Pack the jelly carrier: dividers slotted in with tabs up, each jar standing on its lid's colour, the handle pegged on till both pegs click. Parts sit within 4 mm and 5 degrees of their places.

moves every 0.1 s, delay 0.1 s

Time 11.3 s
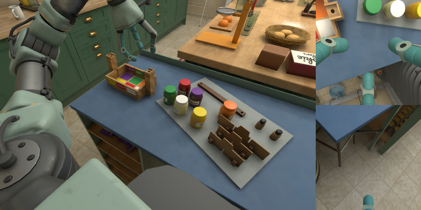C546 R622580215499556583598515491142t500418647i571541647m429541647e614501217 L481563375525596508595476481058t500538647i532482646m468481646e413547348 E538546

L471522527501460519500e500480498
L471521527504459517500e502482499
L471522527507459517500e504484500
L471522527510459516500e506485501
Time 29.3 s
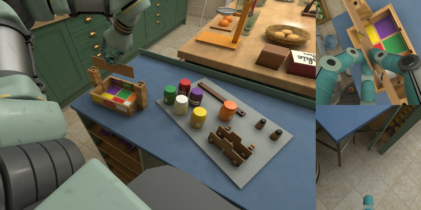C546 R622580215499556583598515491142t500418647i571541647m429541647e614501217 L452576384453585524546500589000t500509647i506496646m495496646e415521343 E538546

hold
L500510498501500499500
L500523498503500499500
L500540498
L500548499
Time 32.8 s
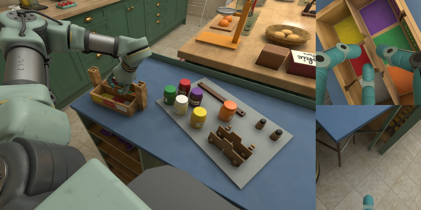C546 R622580214499556583598515491142t500418647i571541647m429541647e614501217 L453607384454585526546497589023t500520646i517490647m483490647e415538348 E538546

L522440486500503500500
L538449476499505500500
L555467468499507500500
L564483463498508500500
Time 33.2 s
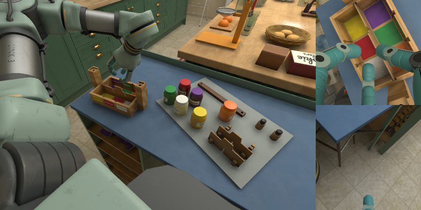C546 R622580215499556583598515491142t500418647i571541647m429541647e614501217 L461588379455585528549497587023t500520646i517490647m483490647e418528347 E538546

L568495460498509500500
L568499459498509499500
L568499459499509499500
L567499459499509499500
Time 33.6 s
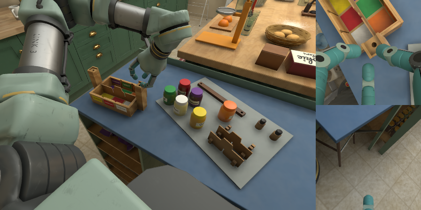C546 R622580215499556583598515491142t500418647i571541647m429541647e614501217 L487586364459586532559499581023t500520646i517490647m483490647e442522353 E538546

L568499459499509499500
L568500460498509499500
L568499460499509499500e575504494
L567499460499509499500
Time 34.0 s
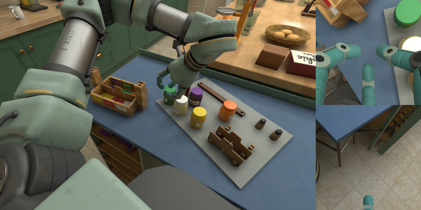C546 R622580214499556583598515491142t500418647i571541647m429541647e613501217 L511586350463586535567499574023t500520646i517490647m483490647e467521352 E538546

L567499460499509499500
L567499460499509500500
L567499460499510500500
L567500460500510500500
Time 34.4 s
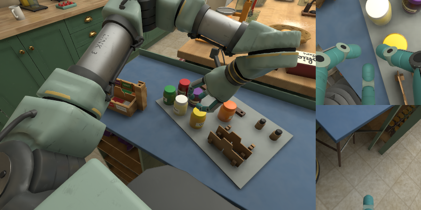C546 R621580214499556583598515491142t500418647i571541647m429541647e613501217 L534586336466586538575500566023t500520646i517490647m483490647e492521345 E538546

L567501460500510499500
L565505462500509499500e561510461
L552519469500507499500
L537535478500505500500
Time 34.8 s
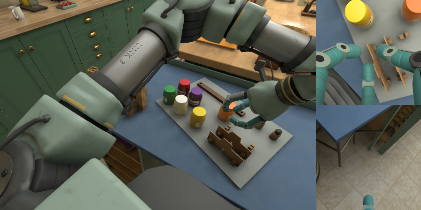C546 R621580215499556583598515491142t500418647i571541647m429541647e613501218 L557588323471586541582500558023t500520646i517490647m483490647e513524332 E538546

L518541489
L507535495
L500520499
hold
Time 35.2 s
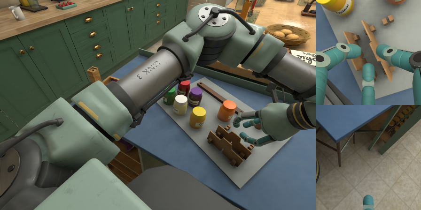C546 R621580215499556583598515491142t500418647i571541647m429541647e613501218 L562601320471586542583501556023t500520646i517490647m483490647e519533329 E538546

hold
hold
hold
hold
hold
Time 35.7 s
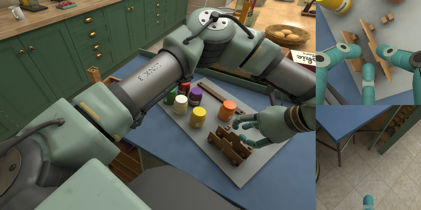C546 R621580215499556583598515491142t500418647i571541647m429541647e613501218 L562601320471586542583500556023t500520646i517490647m483490647e519533330 E538546

L498499501
L497499501
hold
hold
hold
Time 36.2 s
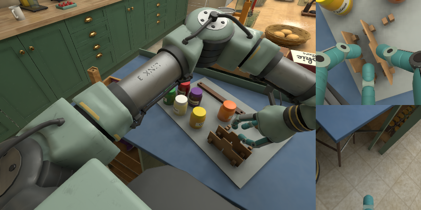C546 R621580215499556583598515491142t500418647i571541647m429541647e613501218 L561601321471586542583500556023t500520646i517490647m483490647e519533330 E538546

L499509500
L498518500
L498526500
L499523500
L499515499
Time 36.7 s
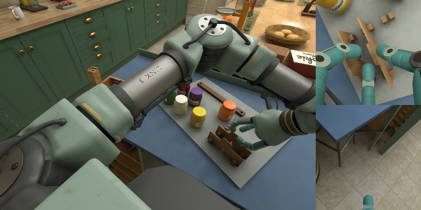C546 R621580215499556583598515491142t500418647i571541647m429541647e613501218 L561606321471586542583500556023t500520646i517490647m483490647e519537330 E538546

L499506499
L498501499
hold
hold
